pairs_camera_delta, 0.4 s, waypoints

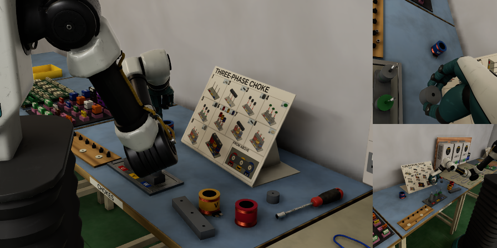R -85 -10 1444, 8 93 37, -7 -36 93, 25, tips 15 26 124, 24 66 126, 6 67 126, -10 43 56, -22 42 51. Base. Camera 663, -1 -94 -35

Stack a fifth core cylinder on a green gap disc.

position x=-36 y=+11 z=-12 rotation rx=-1.2 ry=-3.2 rz=+2.9 grip=-14 thumb thumb_x=+1 thumb_y=+18 thumb_z=-5 index index_x=-1 index_y=-8 index_z=-2 middle middle_x=+0 middle_y=-9 middle_z=-3 ring ring_x=+0 ring_y=+0 ring_z=+0 little little_x=+0 little_y=+0 little_z=+0 | base forward=+0 left=+0 turn_left=+0.0
